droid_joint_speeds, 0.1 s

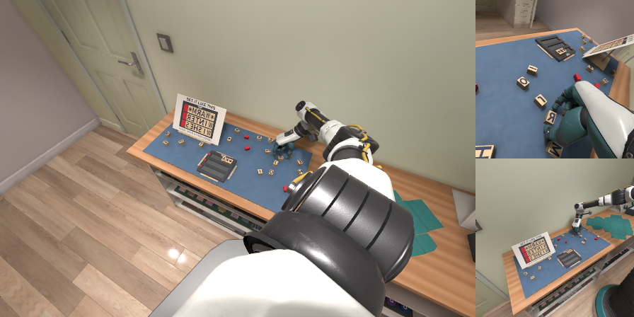R joints 2 61 47 107 -76 -82, 266 -600 35, -12 17 -98, 80 59 0, 19, tips 15 23 124, 15 71 126, 6 43 74, -10 40 66, -21 39 60. Torso joints 416. Base. Head -47 52. Camera 44 -62 726, 41 -45 -79, -73 -68 0

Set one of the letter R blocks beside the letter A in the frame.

[0.08, -0.03, -0.07, -0.06, -0.07, -0.05, 0.80, 0.000, 0.000, 0.000, 0.000, 0.000, 0.000, 0.000, 0.000, 0.000, 0.000, 0.000, 0.000, 0.000, 0.000, 0.000, 0.000, 0.000, 0.000, 0.00, 0.00, 0.00]
